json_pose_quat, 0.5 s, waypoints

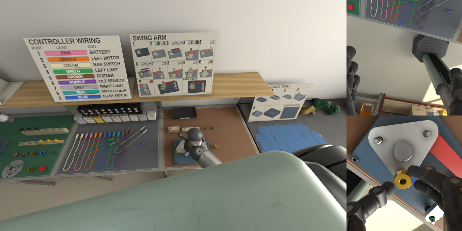R 324 -166 890, 0 0 -100, 63 -77 0, 27, tips 0 -23 144, 23 14 145, 0 21 146, -23 79 145. L 361 429 1403, 0 0 -100, 0 -100 0, 126, tips 0 76 145, 23 -74 147, 0 -74 147, -23 -74 147. Base. Head -13 56. Camera 122 -14 1639, 54 -13 -83, -22 -97 0
{"right": {"position": [0.324, -0.166, 0.890], "rotation": [0.001, -0.942, -0.336, 0.000], "gripper": 0.027, "thumb": [0.000, -0.023, 0.144], "index": [0.023, 0.014, 0.145], "middle": [0.000, 0.021, 0.146], "ring": [-0.023, 0.079, 0.145]}, "left": {"position": [0.361, 0.429, 1.403], "rotation": [0.001, 1.000, 0.000, -0.001], "gripper": 0.126, "thumb": [0.000, 0.076, 0.145], "index": [0.023, -0.074, 0.147], "middle": [0.000, -0.074, 0.147], "ring": [-0.023, -0.074, 0.147]}, "base": [0.000, 0.000, 0.000], "head": [-0.227, 0.976]}

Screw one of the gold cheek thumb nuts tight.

{"right": {"position": [0.332, -0.168, 0.890], "rotation": [0.001, -0.615, -0.788, -0.004], "thumb": [0.000, -0.023, 0.145], "index": [0.023, 0.020, 0.146], "middle": [0.000, 0.021, 0.147], "ring": [-0.023, 0.099, 0.132]}, "head": [-0.225, 0.976]}
